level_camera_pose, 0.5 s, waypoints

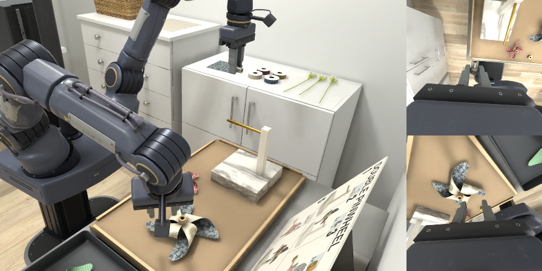R -70 485 501, -7 91 42, -98 0 -18, 35. L 102 305 896, 1 100 0, -61 0 -79, 19. Base. Camera 600, 2 51 86, 100 -3 0
R483621375493591542402500482035 L526576474501600500439500421019 B500500500

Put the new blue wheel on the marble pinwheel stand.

R492625383488591540405500470035 L526576474500600500439500421000
